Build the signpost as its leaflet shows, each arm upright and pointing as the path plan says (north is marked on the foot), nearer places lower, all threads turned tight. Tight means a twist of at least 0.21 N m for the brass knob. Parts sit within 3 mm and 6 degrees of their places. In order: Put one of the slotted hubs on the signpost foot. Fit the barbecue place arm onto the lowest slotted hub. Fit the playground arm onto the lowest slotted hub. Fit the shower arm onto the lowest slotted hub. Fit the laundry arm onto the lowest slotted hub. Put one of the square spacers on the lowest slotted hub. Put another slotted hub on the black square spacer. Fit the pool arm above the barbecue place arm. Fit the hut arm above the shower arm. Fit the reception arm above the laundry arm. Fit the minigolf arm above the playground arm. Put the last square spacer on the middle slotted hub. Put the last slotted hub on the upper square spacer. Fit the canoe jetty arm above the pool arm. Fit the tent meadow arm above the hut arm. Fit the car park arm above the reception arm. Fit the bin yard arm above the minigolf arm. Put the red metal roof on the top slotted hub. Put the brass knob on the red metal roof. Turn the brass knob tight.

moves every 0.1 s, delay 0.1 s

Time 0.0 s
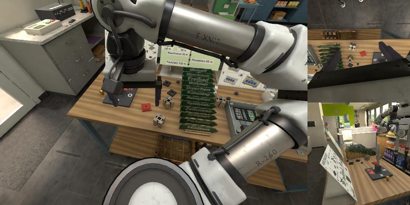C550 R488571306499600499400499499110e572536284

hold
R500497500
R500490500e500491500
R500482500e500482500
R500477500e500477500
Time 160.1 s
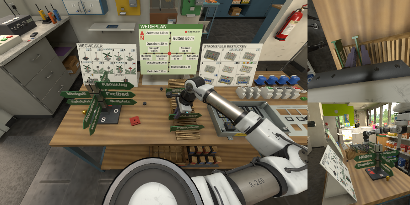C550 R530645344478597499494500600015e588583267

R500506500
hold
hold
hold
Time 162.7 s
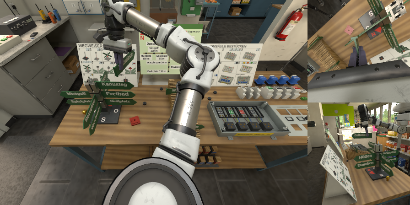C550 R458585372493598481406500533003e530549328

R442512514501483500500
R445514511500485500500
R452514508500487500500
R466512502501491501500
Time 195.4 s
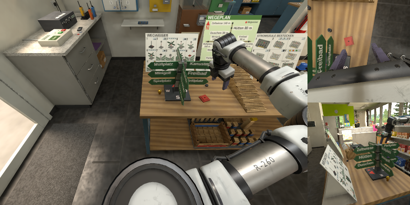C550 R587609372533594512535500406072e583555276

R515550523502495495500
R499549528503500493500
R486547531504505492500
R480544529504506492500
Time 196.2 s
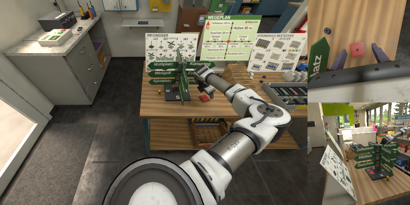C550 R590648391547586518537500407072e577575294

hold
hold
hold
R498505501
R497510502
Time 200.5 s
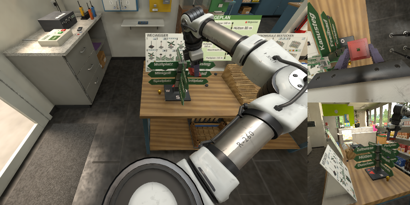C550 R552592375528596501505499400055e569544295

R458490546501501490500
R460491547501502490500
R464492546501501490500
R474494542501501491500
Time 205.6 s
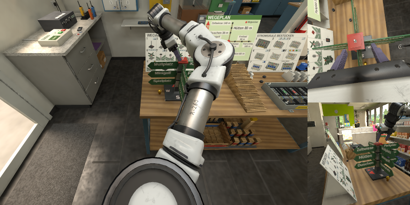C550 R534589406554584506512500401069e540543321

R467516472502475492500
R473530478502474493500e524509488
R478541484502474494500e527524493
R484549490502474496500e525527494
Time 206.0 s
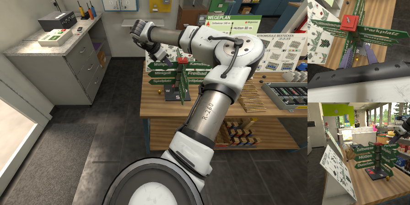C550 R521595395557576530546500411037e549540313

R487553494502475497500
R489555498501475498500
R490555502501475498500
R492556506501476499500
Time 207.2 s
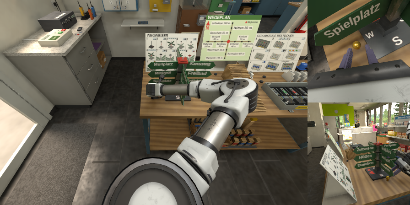C550 R511649399521571567596500471037e563566311

hold
R499501502
R497503505
R497506507
R499507507
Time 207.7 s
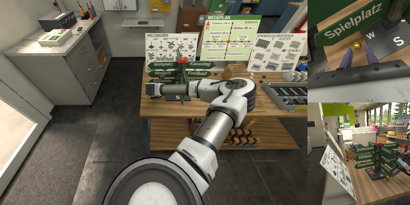C550 R511650400521571567596500471037e562567312

R501507508
R502508508
R503509509
R503510510
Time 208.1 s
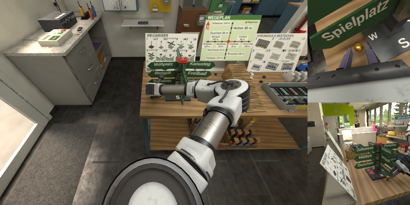C550 R511653404521571567596500471037e561570314

R503509509
R502507507
hold
hold
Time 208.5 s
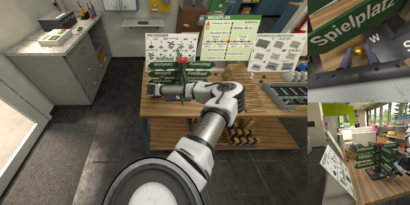C550 R512657407521571567596500471037e560573315

hold
R500500500501500500463
hold
R500501500500500500500
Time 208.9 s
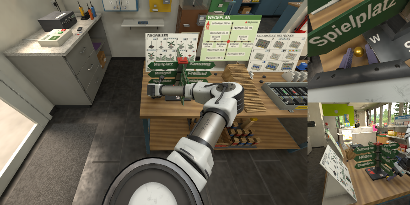C550 R512657407521570568596500471037e560573315

hold
hold
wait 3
R500494497e499492500
R498486492
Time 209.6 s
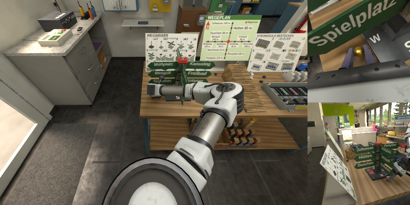C550 R512657407521570568596500471028e560573315

R495474482
R494465472499499500500
R496457466498496500500e515463478
R499452464497494501500e517455470
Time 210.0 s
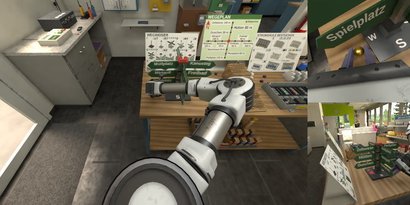C550 R510647400520571568596500471028e562565311

R505449465496491501500e522458460
R511450468495488501500e531480450
R518450473494484500500e535496444
R522451476493482500500e531497442
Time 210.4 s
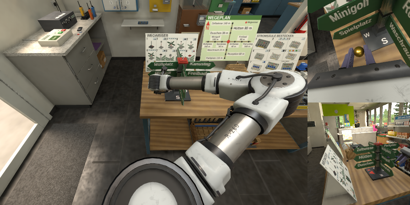C550 R512627386511574566599500484028e572551296

R524451479494480500500e523490443
R525453482496478500500
R528455486498476500500
R531458490499474500500
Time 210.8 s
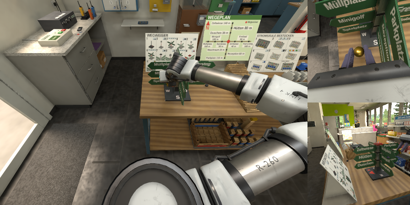C550 R520609378496579561600499508028e582548272

R534462497500472501500
R536467504502472502500
R538474514503473503500
R540479522503474503500
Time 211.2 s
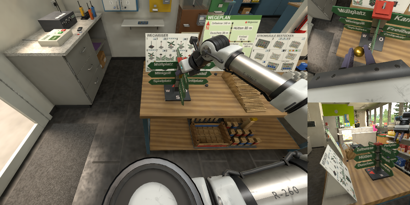C550 R535591375470579554588500548028e587555261

R540485529504475503500
R539489532504476503500
R532493532503479503500
R523494531503482503500
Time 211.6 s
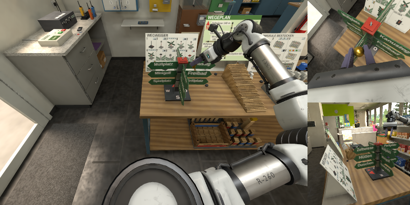C550 R552584386449574543565500576028e585567275

R509497524502488502500
R499499517501494501500
R496500509501498500500
hold
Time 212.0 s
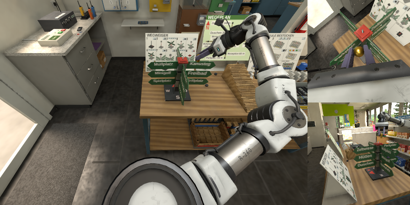C550 R557583396438571534549501587028e578568291

hold
hold
R492499506
R484500514
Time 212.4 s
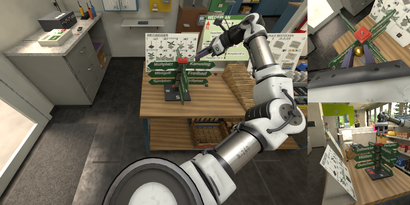C550 R556583397438571535549500587028e578568292

R475501522
R471501526
R472500525
R477500520
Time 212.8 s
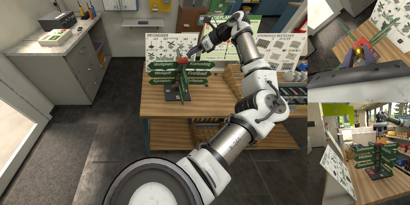C550 R546583406438571534549500587028e573567299

R486501513
R494503506
R499502502
hold
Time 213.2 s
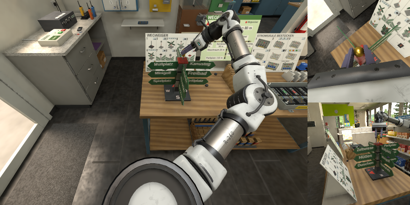C550 R541584411439571535549500587028e569567304

hold
hold
R500501499
R499503500
R499505500
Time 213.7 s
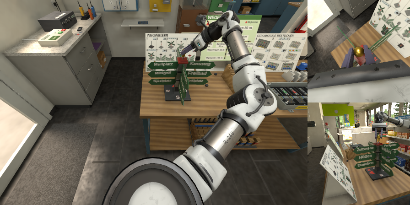C550 R541584411438571535549500587028e569567304

R500505500
R500500500
hold
hold
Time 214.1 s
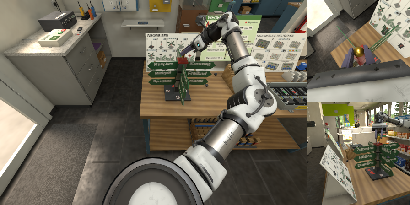C550 R541585411438571535549500587028e569567304

R501500500
hold
hold
hold
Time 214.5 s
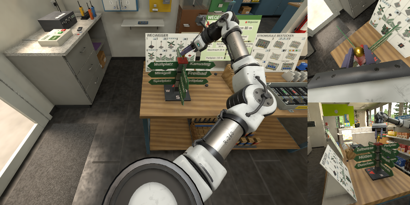C550 R541585411438571535549500587028e569567304

R500500500
R500501500
R500502500
R500503500
R500502499
R500502499
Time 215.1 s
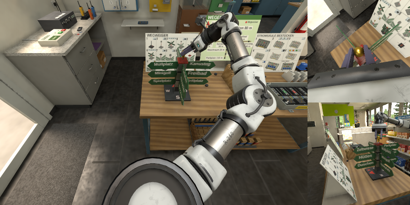C550 R541586411438571535549500587028e569568304

R500502500
R500502500
R500502500
R500502500
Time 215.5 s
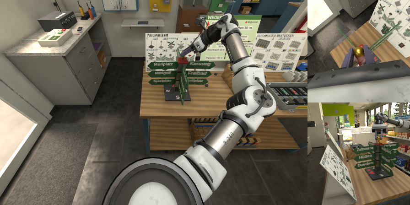C550 R541587411438571535549500587028e569568304

R500502500
R500502500
R499502500
R499503500
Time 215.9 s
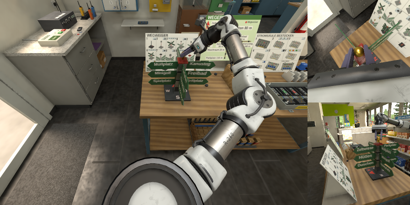C550 R541588411438571535549500587029e570569304

hold
hold
hold
R499502500
R500502500
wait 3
R499502501
R500503501
R501502500
R500502499
hold
R499503500
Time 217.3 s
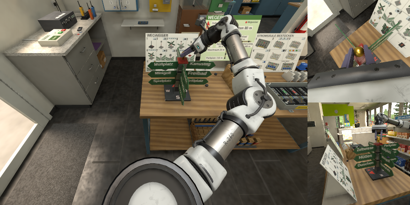C550 R541588411438571535549500587028e570569304

hold
R499502499
R498502500
R498502501
R499502502
hold
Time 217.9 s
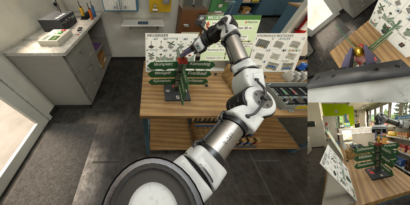C550 R541588411438571535549500587028e570569304

hold
R500503502
R501503502
hold
R501502501
R502503501
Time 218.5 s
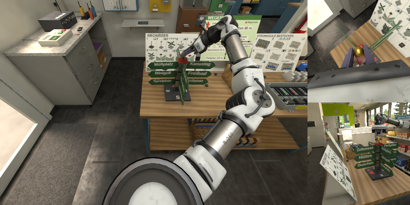C550 R541588412438571535549500587028e569569305

hold
R502503500
R502503499
R501503498
hold
R501502498
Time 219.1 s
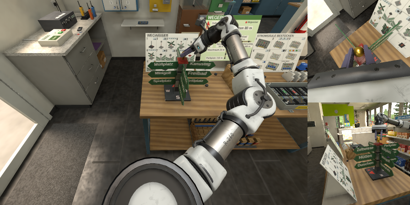C550 R541588411438570535549500587028e570569304

hold
R501502499
R500502500
R500502501500501499500
hold
R501502502500501500500
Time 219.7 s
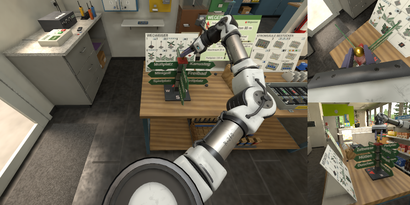C550 R541588411439570535550500587028e570569304

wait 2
R500502501
R500503502
R499503503
hold
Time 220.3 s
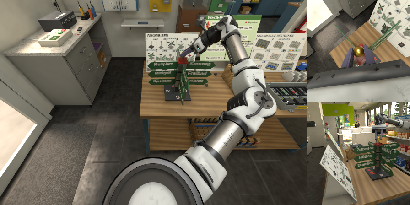C550 R541588411438570535550500587028e570569304

R499503504
R499503503500500500500
R499503501
hold
R499502500499499500500
R500501500
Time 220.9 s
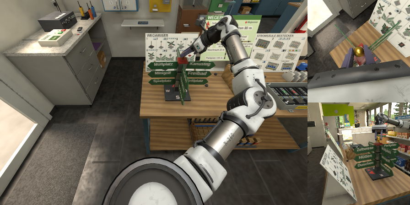C550 R541588411438570535550500587028e570569304

R500500499
R500499499
R500500499
R501501498
R502502497
R503503496
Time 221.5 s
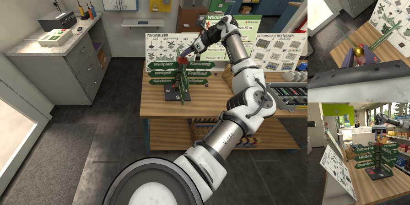C550 R541588411438571535549500587028e570569304

R502502497
R502502498
R501502500500500499500
hold
R502502500501501500500
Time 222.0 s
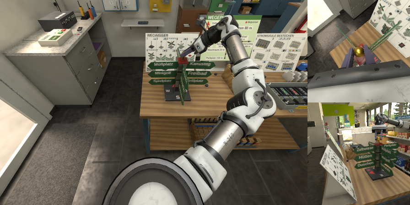C550 R541588411438570535549500587028e570569304

R502501500
R502500499
R502499498
R502498499
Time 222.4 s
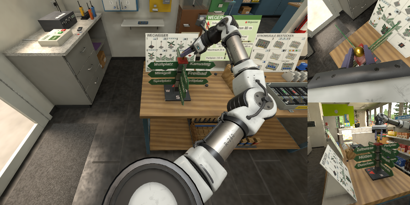C550 R541588411438570536550500587028e570569303

R501499499
R501500499
R501501499
R501503499
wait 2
R501502500
R501502501
R501502502
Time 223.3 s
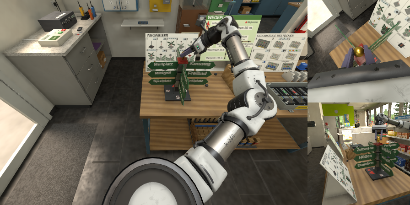C550 R541588411438569536550499587028e571570303

hold
R502502503
R503502504
R503502505
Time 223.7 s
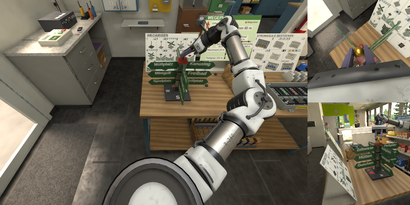C550 R541588412438570536550500587028e570570304

hold
R502503503500500500500
R501503501500499500500
R501503499
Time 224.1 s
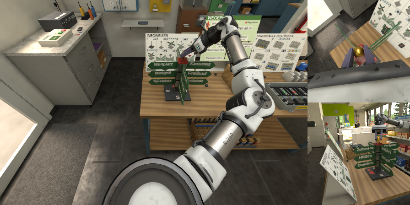C550 R541588412438570535549500587028e570570305

R500503497500499499500
R500503497
hold
R500502498
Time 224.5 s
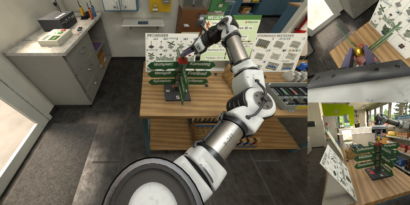C550 R541588411437570535548499588028e570570304

R500501499
R500499501500501500500
R500499502
R500500503500502500500
R501501503
R501502503
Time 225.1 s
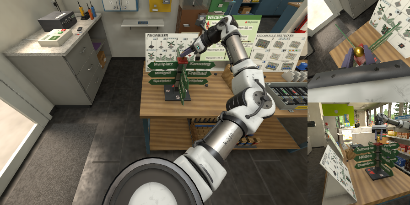C550 R541588411438570535549499587028e570569304

R500503503500500500500
R500504502500499500500
R500503501
R500502500500499500500
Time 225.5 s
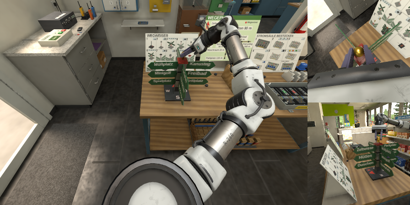C550 R541588412438570535548499587028e570570304

R500500499
R500501499
hold
hold
R500502500
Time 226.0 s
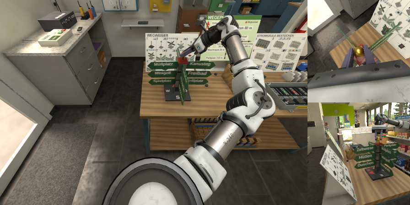C550 R541588411437570535548499588028e570570304

R501502499
hold
R502502499
R503502499
R504502499
R504502498
R506502497
R507502497
R506501497
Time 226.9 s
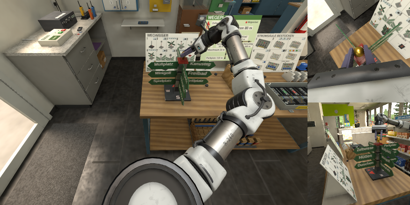C550 R542588411437569535548499588028e570570304

R505499499499501499500
R504498500
R503499501500502499500
R503500502
R503501501500501500500
